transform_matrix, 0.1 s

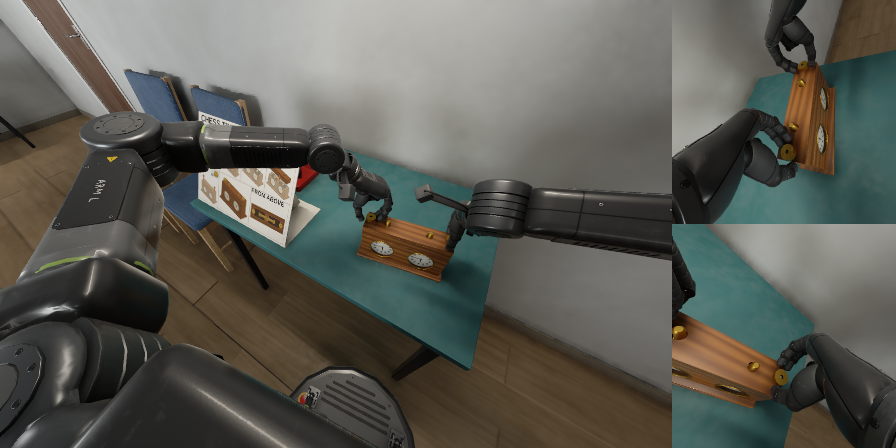R 489 -85 920, -1 -1 -100, 99 -12 -1, 30, tips 15 24 124, 23 69 125, 7 70 125, -10 41 63, -22 40 56. L 487 111 921, 0 0 -100, -57 82 0, 31, tips 14 -23 125, 24 -70 125, 6 -69 126, -10 -41 62, -22 -40 56. Base. Camera 100 32 1346, 59 27 -76, 39 -92 -3
right matrix: 0.121 0.993 -0.007 0.489 0.993 -0.121 -0.009 -0.085 -0.010 -0.006 -1.000 0.920; gripper: 0.030; thumb: 0.015 0.024 0.124; index: 0.023 0.069 0.125; middle: 0.007 0.070 0.125; ring: -0.010 0.041 0.063; little: -0.022 0.040 0.056
left matrix: -0.822 -0.569 -0.002 0.487 -0.569 0.822 0.001 0.111 0.001 0.002 -1.000 0.921; gripper: 0.031; thumb: 0.014 -0.023 0.125; index: 0.024 -0.070 0.125; middle: 0.006 -0.069 0.126; ring: -0.010 -0.041 0.062; little: -0.022 -0.040 0.056
base: 0.000 0.000 0.000

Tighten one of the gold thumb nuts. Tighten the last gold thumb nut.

right matrix: -0.214 0.977 -0.002 0.488 0.977 0.214 -0.005 -0.085 -0.004 -0.003 -1.000 0.920; gripper: 0.031; ring: -0.010 0.041 0.064; little: -0.022 0.040 0.058
left matrix: -0.589 -0.808 -0.003 0.486 -0.808 0.589 -0.001 0.110 0.002 0.003 -1.000 0.920; gripper: 0.032; thumb: 0.015 -0.023 0.125; index: 0.025 -0.069 0.125; ring: -0.010 -0.040 0.064; little: -0.021 -0.040 0.058
